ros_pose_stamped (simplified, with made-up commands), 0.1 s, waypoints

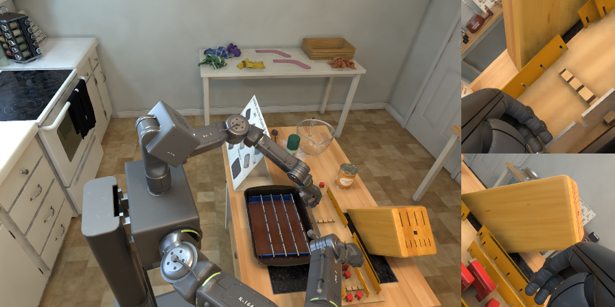R 561 -254 1063, 17 1 -99, 99 3 17, 13, tips 12 27 104, 20 52 105, 5 52 105, -8 33 55, -18 33 50. L 644 56 953, -10 2 -99, -97 22 11, 7, tips 12 -30 105, 20 -49 105, 5 -49 105, -8 -34 56, -18 -33 50. Base. Camera 41 -575 1894, 27 72 -64, 94 -33 3
right_pose: {position: {x: 0.5608, y: -0.2543, z: 1.0629}, orientation: {x: 0.693, y: 0.716, z: 0.061, w: 0.057}}
right_gripper: {position: 0.0126}
right_thumb: {thumb_x: 0.0122, thumb_y: 0.0267, thumb_z: 0.1043}
right_index: {index_x: 0.0198, index_y: 0.0518, index_z: 0.1050}
right_middle: {middle_x: 0.0053, middle_y: 0.0519, middle_z: 0.1055}
right_ring: {ring_x: -0.0079, ring_y: 0.0334, ring_z: 0.0550}
right_little: {little_x: -0.0183, little_y: 0.0329, little_z: 0.0496}
left_pose: {position: {x: 0.6437, y: 0.0561, z: 0.9527}, orientation: {x: 0.621, y: -0.782, z: -0.041, w: 0.034}}
left_gripper: {position: 0.0068}
left_thumb: {thumb_x: 0.0123, thumb_y: -0.0296, thumb_z: 0.1045}
left_index: {index_x: 0.0202, index_y: -0.0492, index_z: 0.1053}
left_middle: {middle_x: 0.0052, middle_y: -0.0490, middle_z: 0.1053}
left_ring: {ring_x: -0.0079, ring_y: -0.0338, ring_z: 0.0556}
left_little: {little_x: -0.0180, little_y: -0.0328, little_z: 0.0502}
base: {forward: 0.0000, left: 0.0000, turn_left: 0.000}

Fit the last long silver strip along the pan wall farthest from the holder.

right_pose: {position: {x: 0.5606, y: -0.2544, z: 1.0628}, orientation: {x: 0.693, y: 0.716, z: 0.061, w: 0.057}}
right_gripper: {position: 0.0133}
right_thumb: {thumb_x: 0.0123, thumb_y: 0.0262, thumb_z: 0.1037}
right_index: {index_x: 0.0203, index_y: 0.0522, index_z: 0.1053}
right_middle: {middle_x: 0.0054, middle_y: 0.0528, middle_z: 0.1054}
right_ring: {ring_x: -0.0080, ring_y: 0.0335, ring_z: 0.0542}
right_little: {little_x: -0.0181, little_y: 0.0329, little_z: 0.0489}
left_pose: {position: {x: 0.6432, y: 0.0561, z: 0.9529}, orientation: {x: 0.622, y: -0.781, z: -0.040, w: 0.032}}
left_gripper: {position: 0.0000}
left_thumb: {thumb_x: 0.0124, thumb_y: -0.0348, thumb_z: 0.1045}
left_index: {index_x: 0.0202, index_y: -0.0440, index_z: 0.1054}
left_middle: {middle_x: 0.0052, middle_y: -0.0438, middle_z: 0.1053}
left_ring: {ring_x: -0.0079, ring_y: -0.0338, ring_z: 0.0557}
left_little: {little_x: -0.0179, little_y: -0.0328, little_z: 0.0503}
base: {forward: 0.0003, left: -0.0006, turn_left: 0.001}
